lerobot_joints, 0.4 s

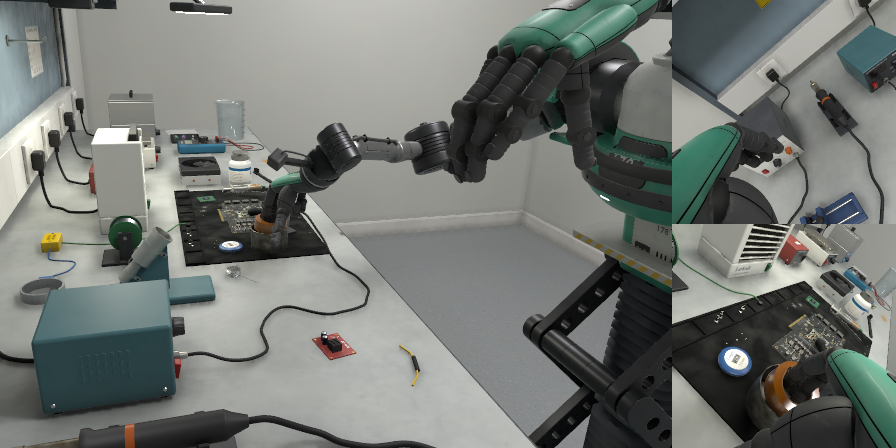R joints 57 40 -51 94 15 -109 102, 576 -314 901, 14 -8 -99, 30 -95 12, 96, tips 72 -30 100, 21 92 127, 4 75 126, -10 40 66, -22 39 59. L joints 102 64 -62 108 77 -93 40, 506 270 1172, 0 0 -100, -100 0 0, 96, tips 15 12 123, 21 -106 124, 4 -106 125, -13 -107 122, -28 -104 102. Torso joints 249. Camera 784 639 1268, -30 -89 -34, -95 30 4
{"right_j1.pos": 56.7, "right_j2.pos": 40.4, "right_j3.pos": -50.7, "right_j4.pos": 94.0, "right_j5.pos": 15.1, "right_j6.pos": -108.8, "right_j7.pos": 102.2, "right_grip.pos": 100, "right_thumb_x.pos": 71.9, "right_thumb_y.pos": -29.7, "right_thumb_z.pos": 99.7, "right_index_x.pos": 21.4, "right_index_y.pos": 91.6, "right_index_z.pos": 127.0, "right_middle_x.pos": 3.5, "right_middle_y.pos": 75.5, "right_middle_z.pos": 125.6, "right_ring_x.pos": -9.8, "right_ring_y.pos": 40.3, "right_ring_z.pos": 66.3, "right_little_x.pos": -21.6, "right_little_y.pos": 39.4, "right_little_z.pos": 59.1, "left_j1.pos": 101.9, "left_j2.pos": 64.3, "left_j3.pos": -61.5, "left_j4.pos": 107.9, "left_j5.pos": 77.1, "left_j6.pos": -93.3, "left_j7.pos": 39.8, "left_grip.pos": 100, "left_thumb_x.pos": 15.1, "left_thumb_y.pos": 12.0, "left_thumb_z.pos": 123.1, "left_index_x.pos": 21.1, "left_index_y.pos": -105.7, "left_index_z.pos": 124.2, "left_middle_x.pos": 4.0, "left_middle_y.pos": -106.2, "left_middle_z.pos": 125.3, "left_ring_x.pos": -12.5, "left_ring_y.pos": -106.9, "left_ring_z.pos": 121.5, "left_little_x.pos": -28.1, "left_little_y.pos": -104.4, "left_little_z.pos": 102.2, "t1.pos": 249.2}

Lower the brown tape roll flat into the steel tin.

{"right_j1.pos": 57.9, "right_j2.pos": 38.0, "right_j3.pos": -49.0, "right_j4.pos": 87.6, "right_j5.pos": 19.9, "right_j6.pos": -109.1, "right_j7.pos": 97.4, "right_grip.pos": 100, "right_thumb_x.pos": 71.8, "right_thumb_y.pos": -30.2, "right_thumb_z.pos": 99.4, "right_index_x.pos": 24.2, "right_index_y.pos": 98.7, "right_index_z.pos": 125.8, "right_middle_x.pos": 2.9, "right_middle_y.pos": 68.4, "right_middle_z.pos": 123.6, "right_ring_x.pos": -9.9, "right_ring_y.pos": 40.3, "right_ring_z.pos": 66.4, "right_little_x.pos": -21.4, "right_little_y.pos": 39.3, "right_little_z.pos": 58.3, "left_j1.pos": 101.9, "left_j2.pos": 64.3, "left_j3.pos": -61.5, "left_j4.pos": 107.9, "left_j5.pos": 77.1, "left_j6.pos": -93.3, "left_j7.pos": 39.8, "left_grip.pos": 100, "left_thumb_x.pos": 15.1, "left_thumb_y.pos": 12.0, "left_thumb_z.pos": 123.1, "left_index_x.pos": 21.1, "left_index_y.pos": -105.7, "left_index_z.pos": 124.2, "left_middle_x.pos": 4.0, "left_middle_y.pos": -106.2, "left_middle_z.pos": 125.3, "left_ring_x.pos": -12.5, "left_ring_y.pos": -106.9, "left_ring_z.pos": 121.5, "left_little_x.pos": -28.1, "left_little_y.pos": -104.4, "left_little_z.pos": 102.2, "t1.pos": 249.1}
